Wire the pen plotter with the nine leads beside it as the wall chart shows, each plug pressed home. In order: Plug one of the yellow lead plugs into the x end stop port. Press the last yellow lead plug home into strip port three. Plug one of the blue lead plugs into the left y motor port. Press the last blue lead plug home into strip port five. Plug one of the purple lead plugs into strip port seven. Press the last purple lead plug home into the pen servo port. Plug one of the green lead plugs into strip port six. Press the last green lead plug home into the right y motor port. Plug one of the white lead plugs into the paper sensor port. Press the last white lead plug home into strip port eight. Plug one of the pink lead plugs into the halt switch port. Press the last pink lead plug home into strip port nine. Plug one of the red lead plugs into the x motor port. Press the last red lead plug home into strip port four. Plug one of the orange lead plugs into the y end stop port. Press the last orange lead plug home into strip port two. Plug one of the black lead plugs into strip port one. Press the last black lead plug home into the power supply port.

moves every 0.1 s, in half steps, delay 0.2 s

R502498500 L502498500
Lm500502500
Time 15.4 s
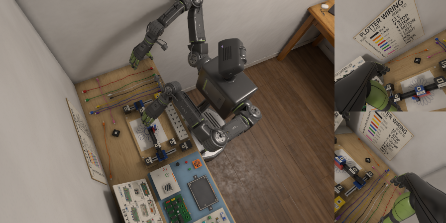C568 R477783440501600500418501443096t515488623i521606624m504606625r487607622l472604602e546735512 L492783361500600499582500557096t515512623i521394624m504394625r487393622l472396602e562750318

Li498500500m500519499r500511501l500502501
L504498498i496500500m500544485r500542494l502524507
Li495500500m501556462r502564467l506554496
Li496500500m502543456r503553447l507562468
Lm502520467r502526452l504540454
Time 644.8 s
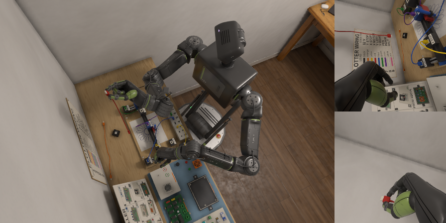C568 R456695347419458459455500589005t516532624i516559626m507545565r490542557l478542552e493763401 L501801301461574446581500442008t515470625i515436625m506457574r490460566l479461559e609784297

hold
hold
B496502494
B486508480
B473515462
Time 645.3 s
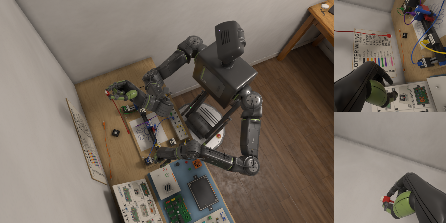C568 R456696347419458459455500589005t516532624i516559626m507545565r490542557l478542552e493763401 L501801301461574446581500442008t515470625i515436625m506457574r490460566l479461559e609784297

B462522448
B456526440
B455526439
B460523445
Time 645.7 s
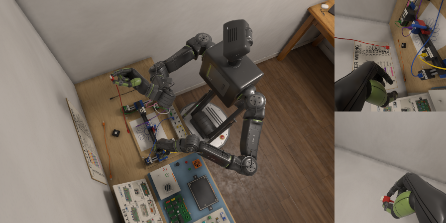C568 R461696366415458469466500594005t516532624i516559626m507545565r490542557l478542552e503763413 L500801315455574451574500432008t515470625i515436625m506457574r490460566l479461559e608784297

B471517459
B485509477
hold
R485504504500500500500
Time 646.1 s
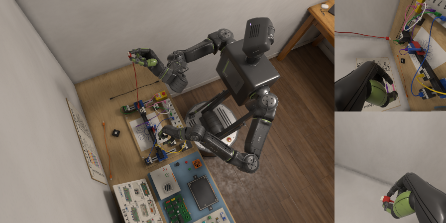C568 R475695388411458482480500598005t516532624i516559626m507545565r490542557l478542552e522763429 L505800332448574458563500422008t515470625i515436625m506457574r490460566l479461559e606784299

hold
hold
hold
hold
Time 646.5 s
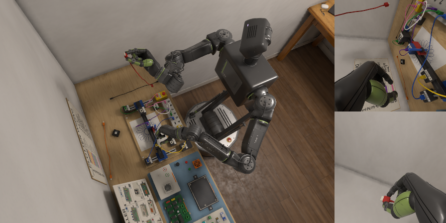C568 R470696388411458482480500598005t516532624i516559626m507545565r490542557l478542552e523763431 L502801332448575458563500422008t515470625i515436625m506457574r490460566l479461559e605784299

hold
hold
hold
hold
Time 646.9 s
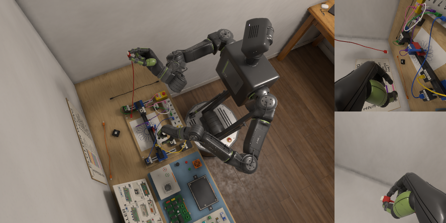C568 R473695388411458482480500598005t516532624i516559626m507545565r490542557l478542552e523763431 L504801332448574458563500422008t515470625i515436625m506457574r490460566l479461559e606784299

hold
hold
R505496503
L501498504t500505500i500496500
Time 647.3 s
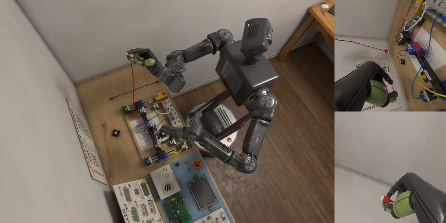C568 R473696388411458482480500598005t516532624i516559626m507545565r490542557l478542552e523763431 L503801332448574458563500422008t515470625i515436625m506457574r490460566l479461559e606784299

R501498504 L499498519500502500500t500508500i500493500
L498498536498504501500
Rt501506499r500500501l500499501 L496496553499506502500
L496496566499506502500
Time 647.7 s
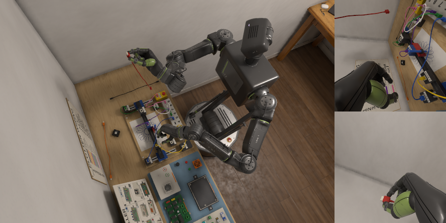C568 R473695388411458482480500598005t516532624i516559626m507545565r490542557l478542552e523763431 L503801334447574459562500421016t515475625i515432625m506457574r490460566l479461559e606784299

L495498578499508502500
L494498587499510502500
L491498598499512502500
L487498608499512502500
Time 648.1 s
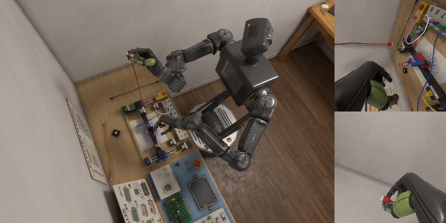C568 R473695388411458482480500598005t516531625i516559626m507545565r490542558l478541553e523763431 L502801349444573461558500418019t515477625i515429625m506457574r490460566l479461559e599785303

L484498611499514502500
L483498609497514503500
L482500597497512503500
L479502587499510502500
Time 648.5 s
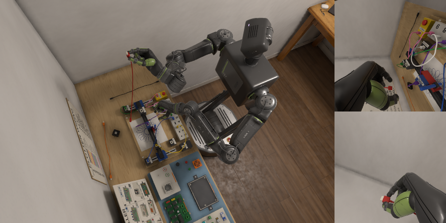C568 R473695388411458482480500598005t516531625i516559626m507545565r490542558l478541553e523763431 L498801371439572465549500413019t515477625i515429625m506457574r490460566l479461559e587787311

L475502572501508502500
L472502556501508504500
L470504534499506502500
L471506516499504502500
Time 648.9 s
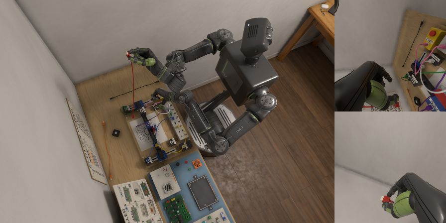C568 R473695388411458482480500598005t516531625i516559626m507545565r490542558l478541553e523763431 L493801388436570469543500410019t515477625i515429625m506457574r490460566l479461559e576788322

L483502505
hold
hold
hold
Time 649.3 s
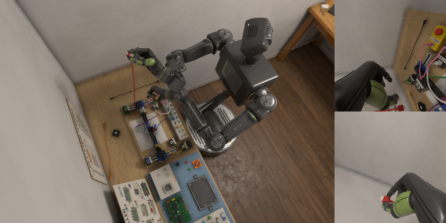C568 R473695388411458482480500598005t516531625i516559626m507545565r490542558l478541553e523763431 L487803392434569470541500409019t515477625i515429625m506457574r490460566l479461559e573788327

hold
hold
hold
hold
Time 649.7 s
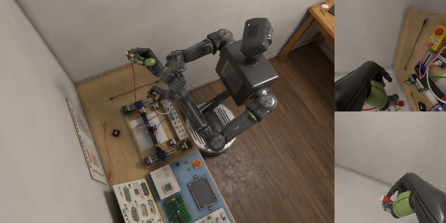C568 R473695388411458482480500598005t516531625i516559626m507545565r490542558l478541553e523763431 L488803391434569470541500409019t515477625i515429625m506457574r490460566l479461559e573788327

hold
hold
hold
hold
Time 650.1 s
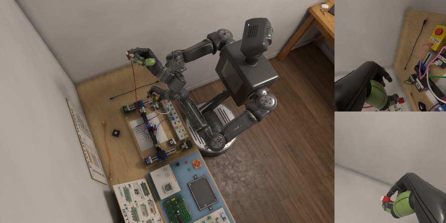C568 R473695388411458482480500598005t516531625i516559626m507545565r490542558l478541553e523763431 L488803391434569470541500409019t515477625i515429625m506457574r490460566l479461559e573788327

hold
hold
hold
hold
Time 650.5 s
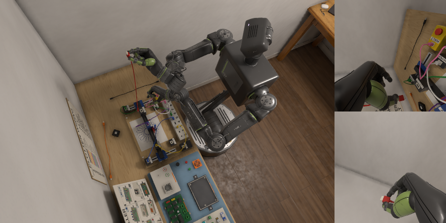C568 R473695388411458482480500598005t516531625i516559626m507545565r490542558l478541553e523763431 L488803391434569470541500409019t515477625i515429625m506457574r490460566l479461559e573788327

hold
hold
hold
hold
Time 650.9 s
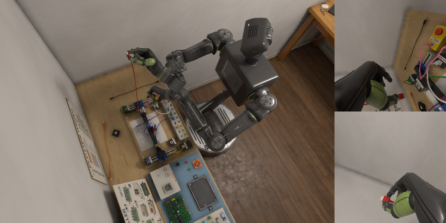C568 R473695388411458482480500598005t516531625i516559626m507545565r490542558l478541553e523763431 L488803391434569470541500409019t515477625i515429625m506457574r490460566l479461559e573788327

hold
hold
hold
hold
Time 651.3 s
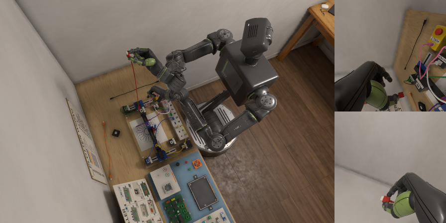C568 R473695388411458482480500598005t516531625i516559626m507545565r490542558l478541553e523763431 L488803391434569470541500409019t515477625i515429625m506457574r490460566l479461559e573788327

hold
hold
hold
hold
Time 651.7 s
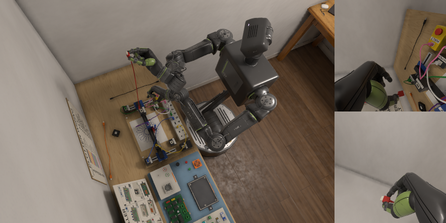C568 R473695388411458482480500598005t516531625i516559626m507545565r490542558l478541553e523763431 L488803391434569470541500409019t515477625i515429625m506457574r490460566l479461559e573788327

hold
hold
hold
hold
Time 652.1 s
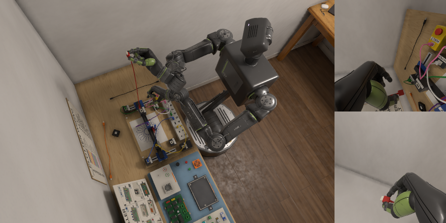C568 R473695388411458482480500598005t516531625i516559626m507545565r490542558l478541553e523763431 L488803391434569470541500409019t515477625i515429625m506457574r490460566l479461559e573788327

hold
Rt500508498
hold
hold
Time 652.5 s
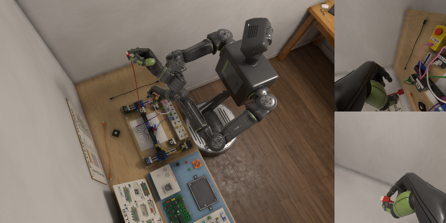C568 R473695388411458482480500598005t516531625i516559626m507545565r490542558l478541553e523763431 L488803391434569470541500409019t515477625i515429625m506457574r490460566l479461559e573788327

hold
hold
hold
hold
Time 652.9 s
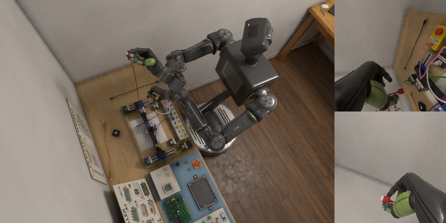C568 R473695388411458482480500598005t516531625i516559626m507545565r490542558l478541553e523763431 L488803391434569470541500409019t515477625i515429625m506457574r490460566l479461559e573788327

hold
L496504499500508500500t501495500i500504500
L488508495499514502500t501492499i500506499
L481514491499516504500t502477494i502520494m500500498r500500498l500499498
L474516491497518505500t501492498i501507498m500499500r500500499l500499500
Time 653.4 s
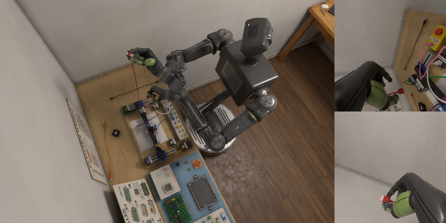C568 R473695388411458482480500598005t516531625i516559626m507545565r490542558l478541553e523763431 L487803391434569472539500408019t515477625i515430625m506457574r490460566l479461559e573788327

L470516490492518502500t501483495i502516495m500500498r500500498l500499498
L466514491488516501500t499512503i499490503m500500501r500500501l500500501
L467512495483512499500m500500501
L472510498480506495500t499513503
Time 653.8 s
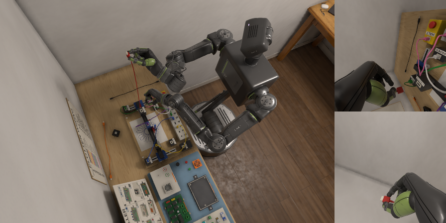C568 R473695388411458482480500598005t516531625i516559626m507545565r490542558l478541553e523763431 L481807389429567478527498404000t516461621i517443622m506456573r490460565l479460559e574788326

L479506498482502497500i499495501r500500501e479476523
L483504499489502497500e486482516
L491500498
hold
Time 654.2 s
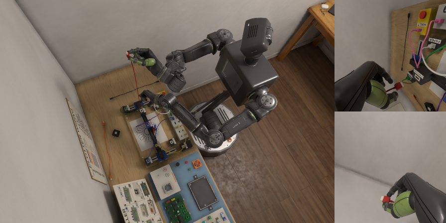C568 R473695388411458482480500598005t516531625i516559626m507545565r490542558l478541553e523763431 L475809388429566474522485404012t515472624i516434625m506456574r490460566l478461559e569784330

hold
hold
L503498503501500502500t500496500i500503500
L505500505503502503500
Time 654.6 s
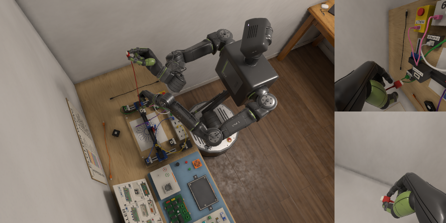C568 R473695388411458482480500598005t516531625i516559626m507545565r490542558l478541553e523763431 L473810387430566473521483404012t515473624i515434625m506456574r490460566l478461559e568782331

Lt500496500
Lt500496500i500503500
Li500503500
Lt500497500i500503500
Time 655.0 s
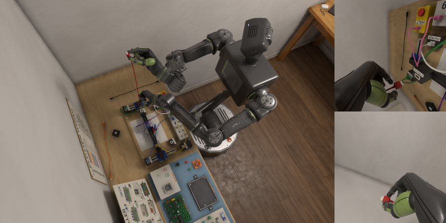C568 R473695388411458482480500598005t516531625i516559626m507545565r490542558l478541553e523763431 L474810388428565475520484403008t515469624i515436625m506456574r490460566l478461559e569783331

Lt499497500i500504500
Lt499497500
Lt500497500i501504500
Lt500496500i500504500
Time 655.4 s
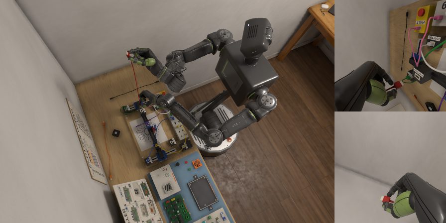C568 R473695388411458482480500598005t516531625i516559626m507545565r490542558l478541553e523763431 L474810388428565475520484403002t515465624i516440625m506456574r490460566l478461559e569783331

Lt500496500i500504500
Lt500496500i500504500
Lt500496500i500504500
Lt500495500i500505500
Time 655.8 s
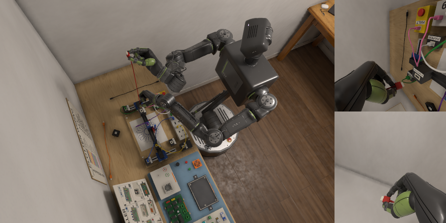C568 R473695388411458482480500598005t516531625i516559626m507545565r490542558l478541553e523763431 L474810388428565475520484403000t515461624i516444625m506456574r490460566l478461559e569783331

Lt500494500i501506499
Li501507498
Lt501496499i501505499
Lt501492497i502510497m500500499r500500499l500500499
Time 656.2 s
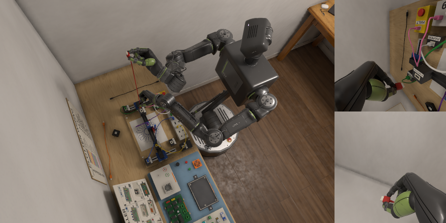C568 R473695388411458482480500598005t516532625i516559626m507545565r490542558l478541553e523763431 L474810388428565475520484403000t515461626i516445626m506456574r490460566l478461559e569783331

Lt501490496i502512496m500500497r500500497l501500497
hold
Lm500500497r500500497
Lm500500497r500500497l500500498
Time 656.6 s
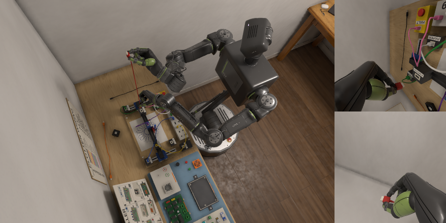C568 R473695388411458482480500598005t516532625i516559626m507545565r490542558l478541553e523763431 L474810388428565475520484403000t515460625i517446626m506456573r490460565l478461558e569783331

Lm500500497l500500498
Lm500500497r500500497l500500498
Lm500500497r500500497l500499498
Lm500500497r500499498
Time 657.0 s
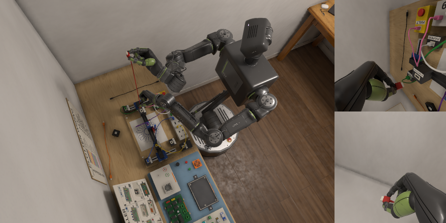C568 R473695388411458482480500598005t516532625i516559626m507545565r490542558l478541553e523763431 L474810388428565475520484403000t515460625i516446626m506456569r490460561l479460555e569783331

Lm500500497r500499498l500499498
Lm500499498
Lr499499499
hold
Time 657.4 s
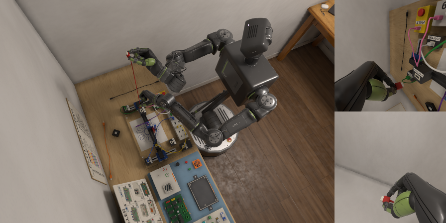C568 R473695388411458482480500598005t516532625i516559626m507545565r490542558l478541553e523763431 L474810388428565475520484403000t515460625i516446626m506456566r490459559l478459553e569783331

R505502503 L503498503502494501500r500498499
R505506505e495500510 L504498505506488500500
R505510505e493500512 L504500505513484501500
R505514505e493500512 L503502503517484501500
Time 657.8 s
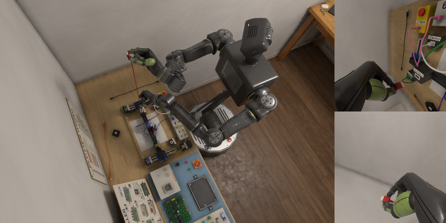C568 R473696388411458482480500598005t516532625i516559626m507545565r490542558l478541553e523763431 L474810388429565474522485404000t515460625i516446626m506455564r490458558l478459552e569784331

R505522505 L505512503516480499500
R505526505 L505518505516478498500
R505530505t502508498i501493498e498534501 L504522507509478493500
R505534503 L502528506497480490500
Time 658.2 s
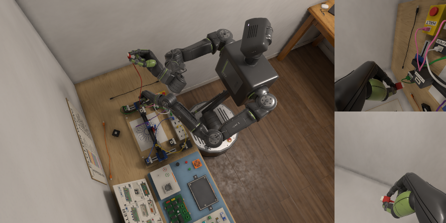C568 R474699389411458482480500598005t516532625i516559626m507545565r490542558l478541553e521764433 L474812388432568472534495406000t515460625i516446626m506455564r490457557l478459552e570787331

R503532503 L502528506493486490500
R503526503 L502524506496490493500
R503516503 L501516504499494496500
R504504501 L502506499
